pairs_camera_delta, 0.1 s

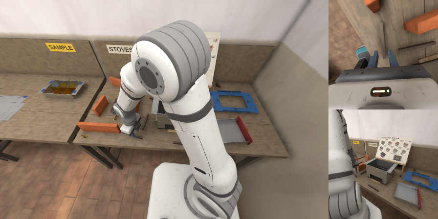R -164 131 692, 0 62 78, 36 -73 58, 28. Base. Camera 674, 0 -62 -78

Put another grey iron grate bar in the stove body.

position x=+0 y=+1 z=+3
